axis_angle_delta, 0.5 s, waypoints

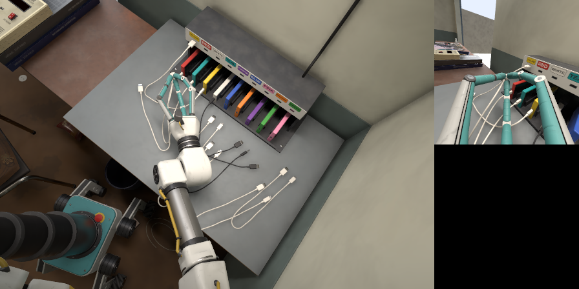R 561 -254 141, 83 55 -8, 49 -80 -34, 5, tips 0 -8 198, 7 3 198, -9 6 198. Base. Camera 180 -464 841, 32 3 -95, 33 -94 8

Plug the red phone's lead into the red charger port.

position: 4.8 -3.0 0.4; rotation: 0.73 0.19 -0.66 27.8; gripper: 0.0; thumb: -0.1 0.6 -0.2; index: 0.0 -0.1 0.0; middle: 0.6 -0.8 -0.3
